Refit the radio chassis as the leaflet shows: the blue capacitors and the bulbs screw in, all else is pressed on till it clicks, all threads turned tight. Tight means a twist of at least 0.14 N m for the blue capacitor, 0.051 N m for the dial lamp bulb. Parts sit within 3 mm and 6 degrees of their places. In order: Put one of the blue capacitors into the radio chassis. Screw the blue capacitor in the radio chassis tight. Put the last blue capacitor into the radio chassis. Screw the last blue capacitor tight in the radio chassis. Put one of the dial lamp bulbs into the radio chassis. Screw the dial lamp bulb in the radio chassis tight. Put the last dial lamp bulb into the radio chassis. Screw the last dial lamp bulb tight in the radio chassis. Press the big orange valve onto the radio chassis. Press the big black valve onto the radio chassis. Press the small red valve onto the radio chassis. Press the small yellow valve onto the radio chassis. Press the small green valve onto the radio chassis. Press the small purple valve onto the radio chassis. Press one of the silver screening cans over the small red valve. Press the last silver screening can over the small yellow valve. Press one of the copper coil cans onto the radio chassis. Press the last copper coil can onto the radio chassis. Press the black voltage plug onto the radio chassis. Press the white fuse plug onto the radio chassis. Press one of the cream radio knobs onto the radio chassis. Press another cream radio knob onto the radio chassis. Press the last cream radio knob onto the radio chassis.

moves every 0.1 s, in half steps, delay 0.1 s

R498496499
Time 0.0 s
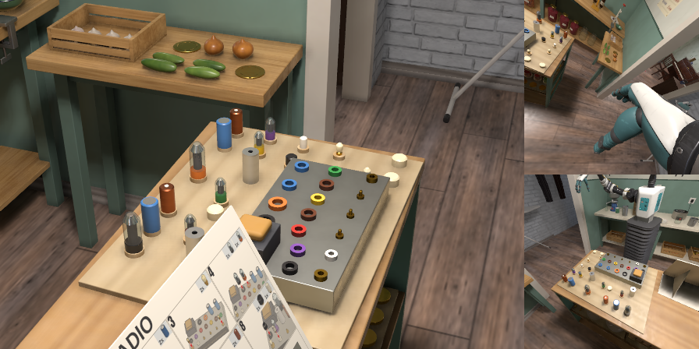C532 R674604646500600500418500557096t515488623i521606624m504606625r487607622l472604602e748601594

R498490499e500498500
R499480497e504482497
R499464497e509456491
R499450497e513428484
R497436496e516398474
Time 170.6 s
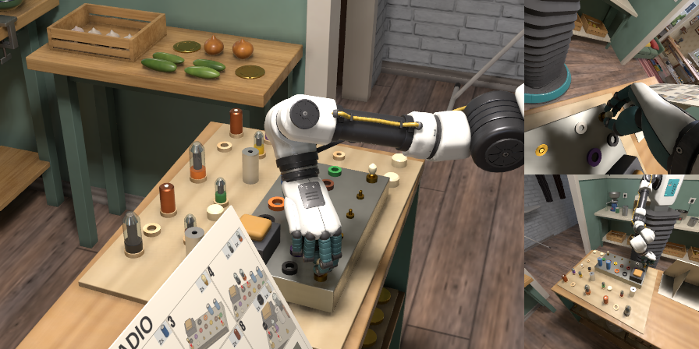C532 R524691501500600500531500405007t515536624i524558625m507557625r490540563l479539557e592641517

R503498499500588500500t502511496m499495498r500500497l500500498
R503498499500612500500t502512496i498494498r500500497l500500498
R504496497499620502500t502513496i498493498l500501498
R502496496499622502500t502514496i498492498m500494498r500501498l500501498
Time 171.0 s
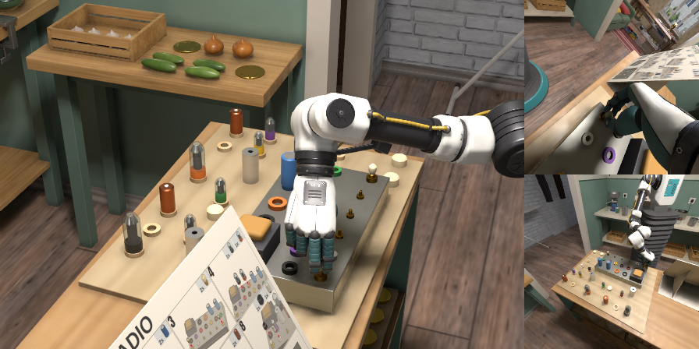C532 R524691502501600501481501402006t514536624i524558625m506556625r491540560l479539554e604649525

R500496496499622502500
R500496496500620500500r499501498l500501499
R500498496502618501500t503515495m500495498l500501499
R499498497502616501500
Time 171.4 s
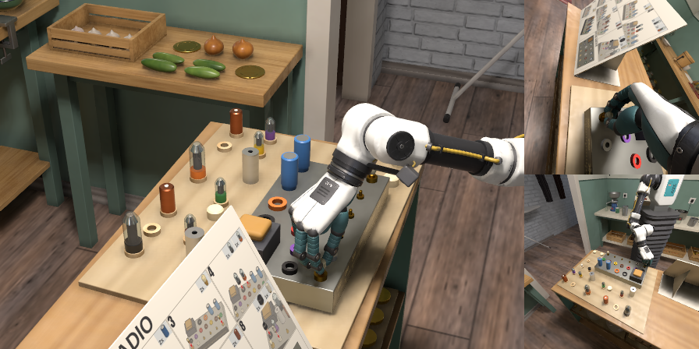C532 R525691502501600499416500446006t514536624i524557626m506556625r490541558l479540552e621658521

R499496497502616501500r500502499l500501499
R499498497503616499500
R497498496503620499500
R497496496503620499500
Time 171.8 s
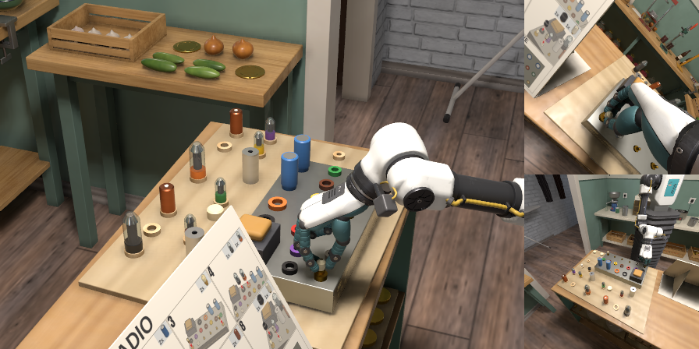C532 R525691502500600499402501521006t514536624i524557626m506556625r490542556l478542551e626662502

R496496498503622499500
R496496498504622497500
R496496498504622497500
R498496499503608499500
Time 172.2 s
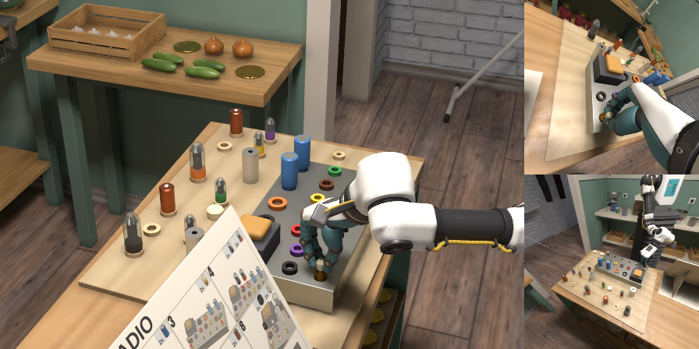C532 R525691501500600499457501590006t514535624i524557626m506556625r490543556l478542551e612655486

R498496499503580499500
R498496499501546498500t503509498i499497499m500498499
R498496499501520498500t500501500i500499500m500499500
R500498500501500498500t500498500i500502500m500502500
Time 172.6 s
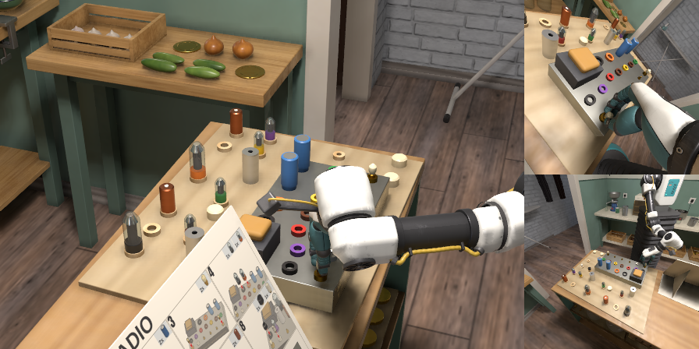C532 R525691501500600499503501600006t513535625i524557626m506556625r490543556l478542551e604649484

R500498500501480498500t501496500i500504500m500504500
R500498500501452498500t501494500i500508500m500507500r500499502l500499501
R501496498500418500500t502495499i500506500m500507500r500499504l500498504
R504496497500394500500t502498500i500503500m500504500l501497504
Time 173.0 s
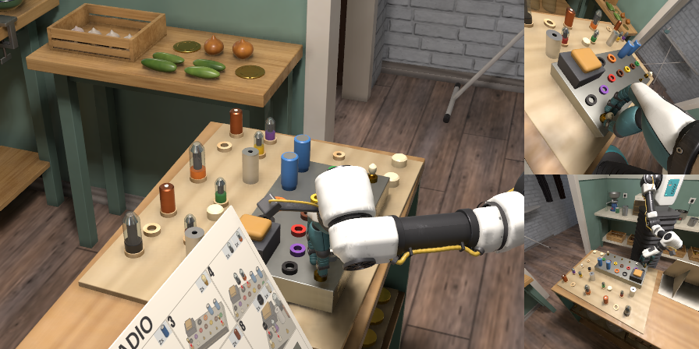C532 R524692502500600500484500599017t513530625i524563626m506562625r490542557l478541551e610653485

R505496498500382500500r500499506l501499505
R503496499502378501500t501501500
R503496499501378503500r500499505l500500503
R501496498499380502500t500501500r500500502l500499502
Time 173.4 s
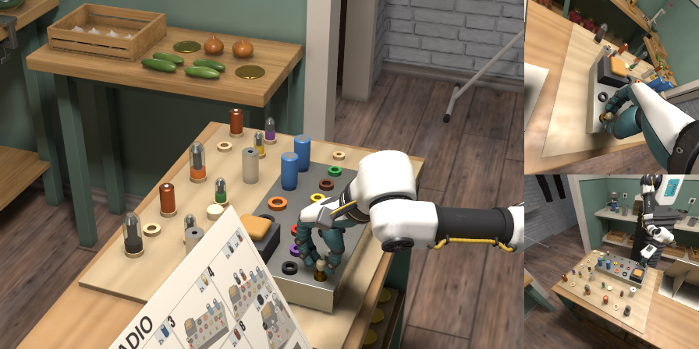C532 R524691501501600500419501559020t515529625i524564626m506564625r490541563l479540557e623661494

R501498498499380502500r500500502l500500502
R501496498500382500500r500500501
R501498498500384500500
R501496498498384499500
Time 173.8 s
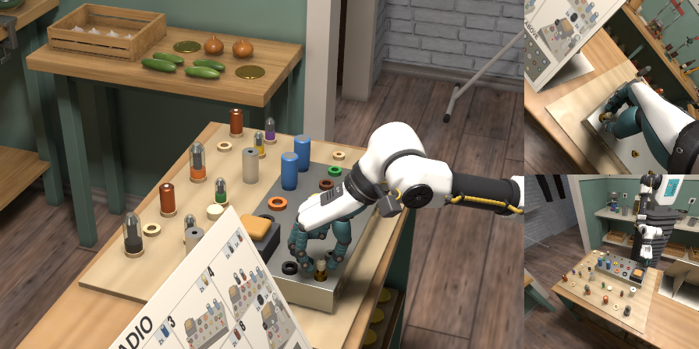C532 R524691502500600501401500483019t515530625i524564626m506564625r490540566l478539559e624661513

R501498498498382499500
R501496498498380499500
R501496498498380499500
R501494498496378498500
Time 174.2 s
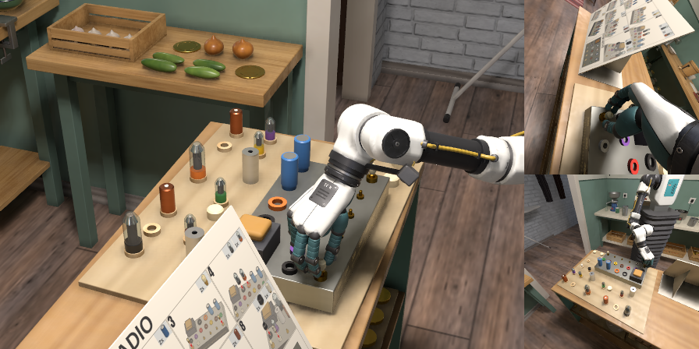C532 R524692501499600502442501418019t515530625i524564626m506564625r490540566l478539559e613654526

R501494498498376499500
R501494498498386499500t500506500i500494500m500495500
R502494496499414497500
R504492497499446497500t500506500i500494500m500495500
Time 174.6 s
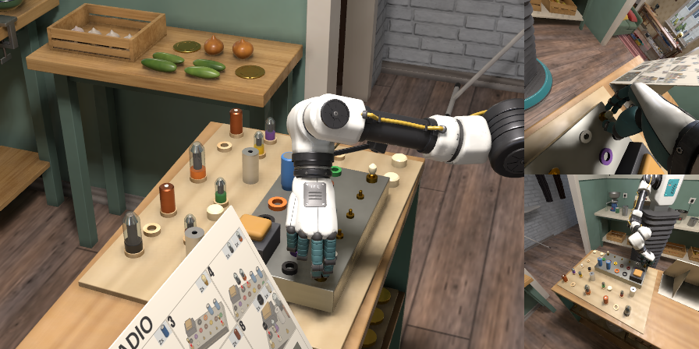C532 R524692502499600501508501400017t515531625i524563626m506563625r490540566l478539559e598646521

R505494498499474497500t500505500i500498500m500495500
R504494500t500501499i500499499m500495500
Rm500495500
Rt500506498i499495499m500499499
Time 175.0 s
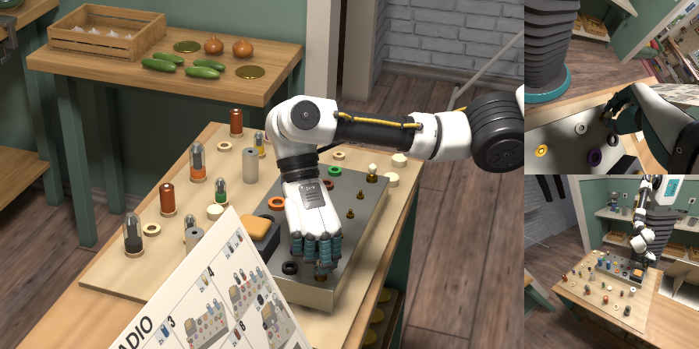C532 R524691501500600500533500405009t515534625i524559626m506557626r490540566l478539559e591641517

Rt501512497i499493499m500497498r500500498l501500499
Rt501514496i499493498m500496497r500500497l501500497
hold
R504496497500510500500t502516495i498492497m499494497r500500497
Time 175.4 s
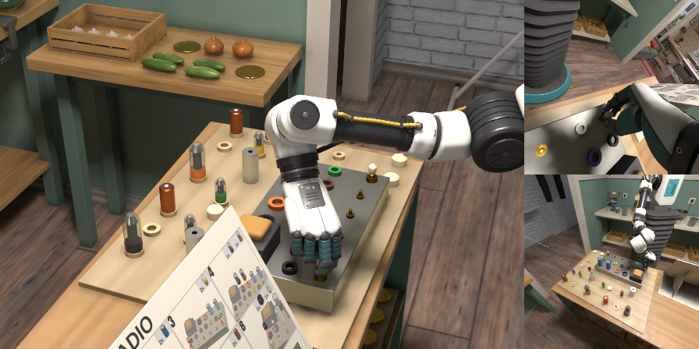C532 R524691501500600500532500405006t515536624i524558626m507557625r490540564l479540557e591641517

R504496497500526500500t502517495i498491497m499493497r500500497l500500498
R503498499502558501500l500500498
R503498499502590501500t503519493m500493496r500500497l500501498
R504498497500612500500t503520492i497489496m500493496l501501498
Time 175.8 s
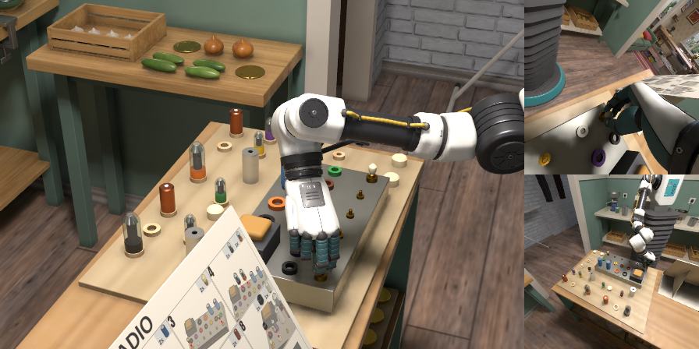C532 R524691502500600500515500401005t514536625i525558626m506555625r490540561l479540555e596644520

R504498497499620502500t503521492i497488496r500501497l500501498
R502498496499622502500l500501498
R501496494499622502500
R500496496499620502500t504521492r499501498l500501498
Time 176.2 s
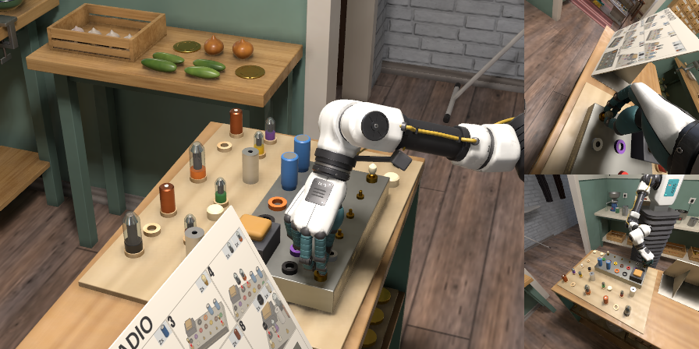C532 R525691502501600500434501425004t514537624i524558626m506555624r490541558l479541552e618657524

R500498496502618501500
R500496496502618501500
R498496495502616501500r500502499
R497498496502616501500
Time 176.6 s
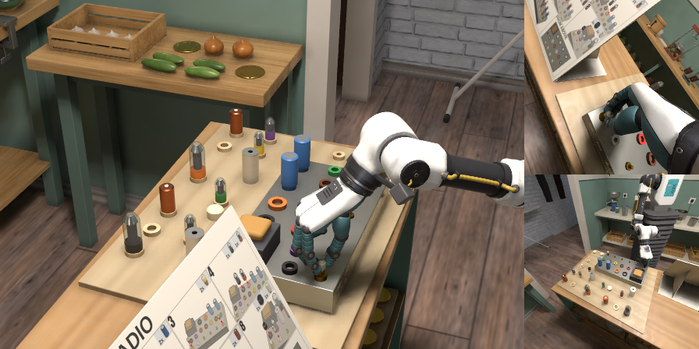C532 R525691502501600499400501494004t514537624i524557626m507555624r490542556l478542551e626662506

R497496496503618499500
R497496496503620499500
R496496498503622499500
R496496498503624499500
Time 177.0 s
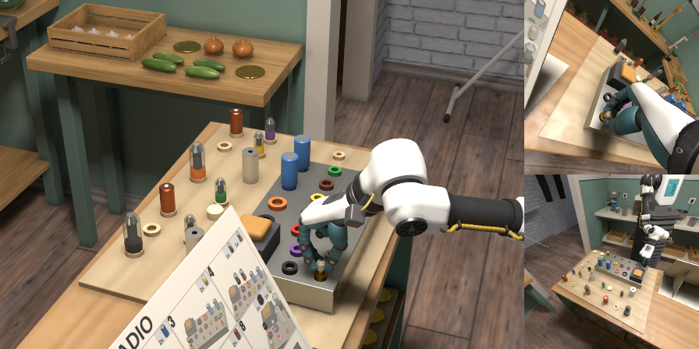C532 R525692501500600499426501567004t513537624i524557626m507555624r490543555l478542550e620659489

R496496498503622499500t507521492
R498496499503606499500t509522492m499491496
R500494500503576499500t511521492i497491496
R500494500503546499500t513521492
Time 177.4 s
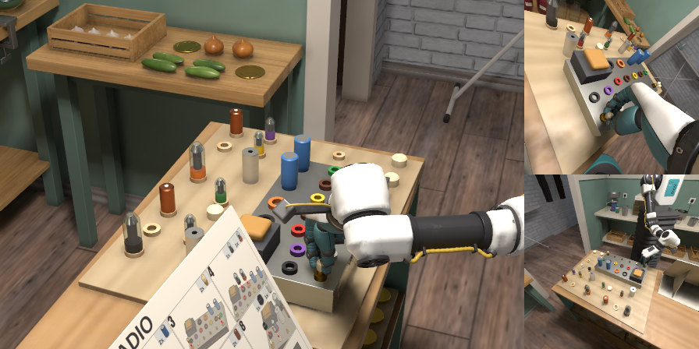C532 R525692501500600499491501600003t509537624i524555625m506557625r490543555l478542550e606651484

hold
Rt515521492m499489495
R502494501
Rt516521492
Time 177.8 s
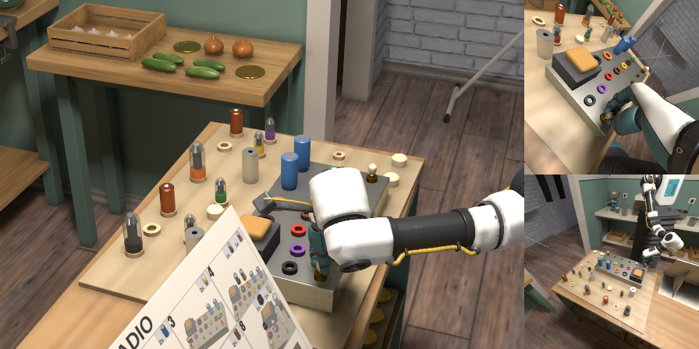C532 R525692501500600500504500600003t508537624i524555625m506557625r490543555l478542550e603649484

Rt513516495i498493498m500492497
Rt505506499i499498499m500498499
Rt500499500i500501500m500501500
Rt500497500i500503500m500503500
Rt501496500i500505500m500505500
Rt505494500i500508500m500508500r500498504l500498504
Rt507494500i500506500m500504500l500499503
